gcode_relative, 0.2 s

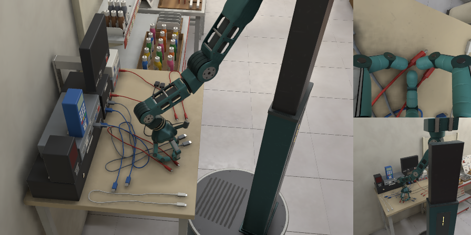R 218 306 9, -46 22 -86, -2 97 26, 16, tips 0 -17 136, 14 8 137, -14 8 137. Base. Camera -247 1230 1220, 32 -65 -69, -89 -45 1

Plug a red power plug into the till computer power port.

G91 G1 X-0.5 Y-0.6 Z-7.4 A0.0 B0.0 C0.0 S16.4
